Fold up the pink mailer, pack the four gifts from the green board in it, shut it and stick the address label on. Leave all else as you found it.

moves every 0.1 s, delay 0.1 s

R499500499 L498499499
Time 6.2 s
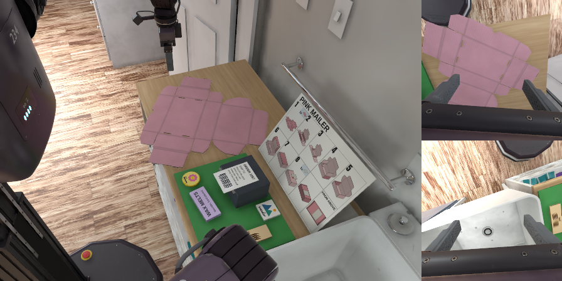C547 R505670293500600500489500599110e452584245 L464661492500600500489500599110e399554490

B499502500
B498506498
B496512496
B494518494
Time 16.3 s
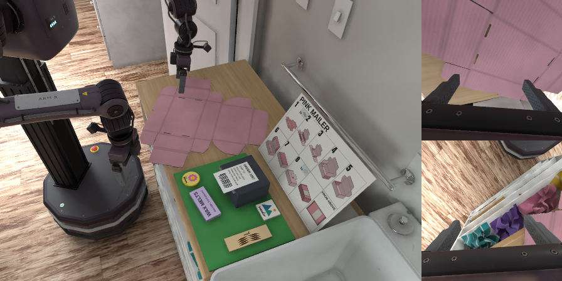C547 R436704409500600500520500598110e372618380 L470698505486597482512483402110e444607581

L514490510508516491500e502479483
L512490510507514493500e501484485
L511491509506511494500e500485488
L509493508505508496500
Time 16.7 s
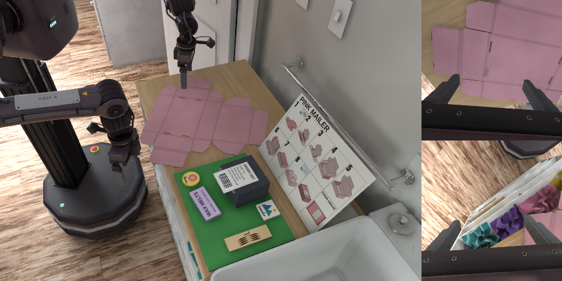C547 R436704409500600500520500598110e372618380 L476693509496600496487495401110e445597574

L506494506503505497500
L503496503502502498500
hold
L499499501500500500500
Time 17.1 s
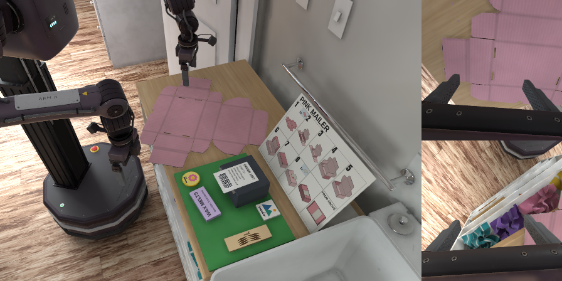C547 R436704409500600500520500598110e372618380 L479691511500600500480500402110e445594571

hold
hold
L499500502
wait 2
L498500503
hold
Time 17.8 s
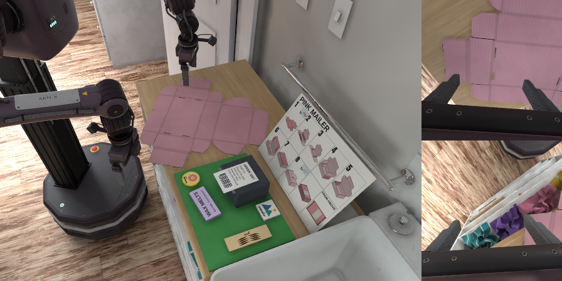C547 R436704409500600500520500598110e372618380 L479691511500600500480500402110e445594571

hold
L499499501
hold
R497500512500490500460e507497502 L501507498500500500486
R491502535500471500460e516488504 L503524491
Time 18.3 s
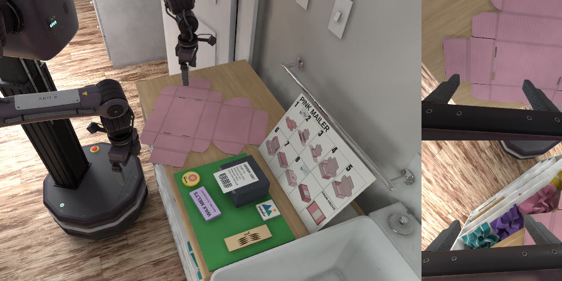C547 R436704410500600500518500598110e372618380 L479692511500600500480500402110e445594572

R488504552500457499460e523487507 L505537485499500495500
R488505558500454500500e530490511 L507539481497500486500
R488505559500456500460e535495516 L506529484496500484500
R490504559500457500460e538501521 L502513492497500490500
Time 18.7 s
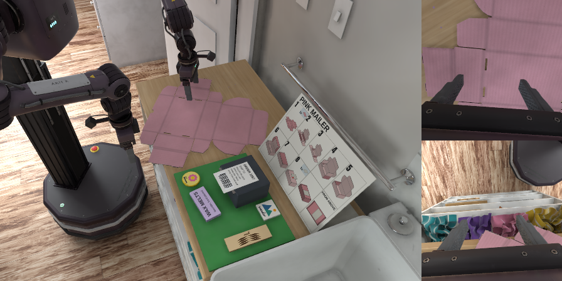C547 R432706432500600500457500590076e380614382 L481707504512599498480500402096e447601566

R492505558500459500460e542500527 L500502498
R495505558500463500460e544495531
R497505556500466500460e542497535
R497505555500466500460
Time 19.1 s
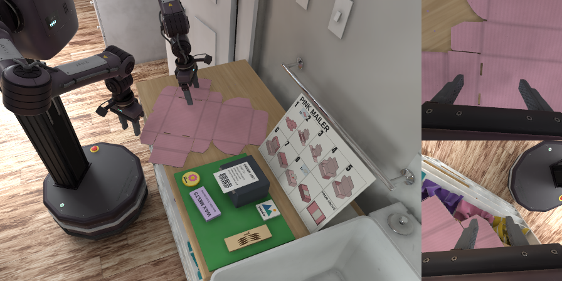C547 R429709457500600500413500550040e398613393 L482709503517598496480500402096e447603566

R497504545501473500467
R498501523501487500500
hold
R499499499
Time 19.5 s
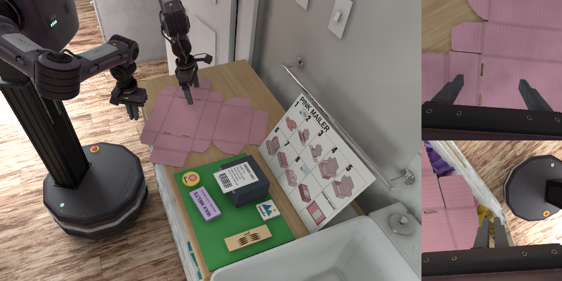C547 R429710472500600500402500520000e410614406 L482709503517598496480500402096e447603566

R499499499500500500500
hold
hold
hold
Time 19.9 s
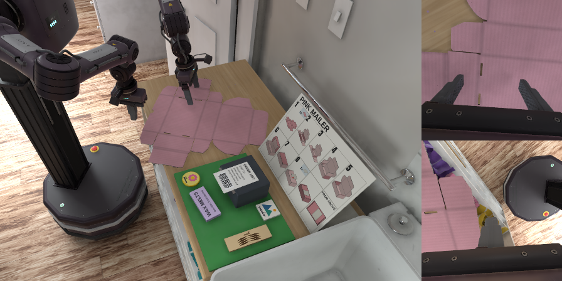C547 R429710472500600500402500520000e410614406 L482709503517598496480500402096e447603566

hold
hold
R499499500 L499499499
hold
hold
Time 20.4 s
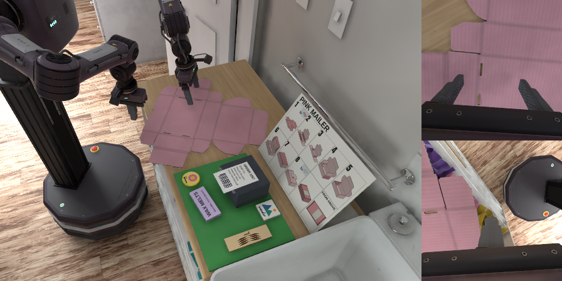C547 R429710472500600500402500520000e410614406 L482709502517598496480500402096e447603566

L499499500
hold
R499503500499500496500 L500505500
R501510500498500489500 L502518500501501500500
R502516500497500483500 L502526500
R502517499496500481500 L501522500
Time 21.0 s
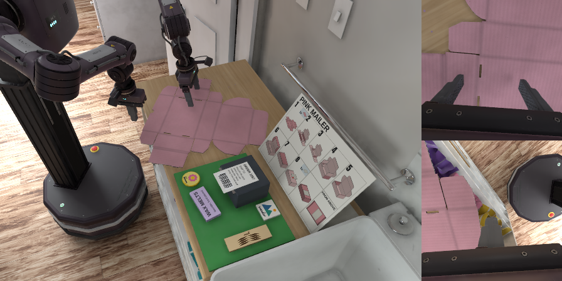C547 R429712472507600499402508520000e410615406 L483712502517598497480500402096e447606564

R502517500496500481500 L500517501
R502516500497500481500e503513510 L500515501
R502516500496500481500 L499515502
R504517499496500482500
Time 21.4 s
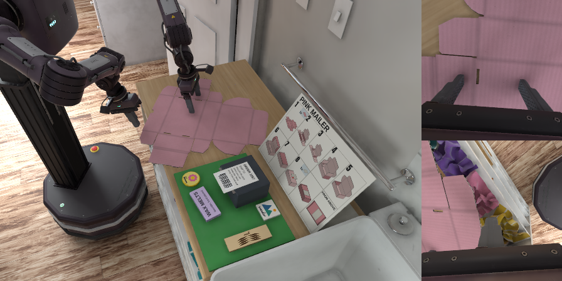C547 R430720471535593493409536519000e411621409 L483719502517598496479500402095e447610562

R505514500497500485500 L499515502
hold
hold
hold
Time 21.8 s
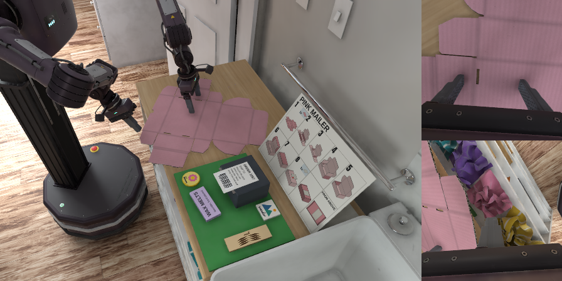C547 R431725471554584489418555517000e412627414 L483719502517598496479500402095e447610561

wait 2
R501500500
R502501500
hold
R502500500
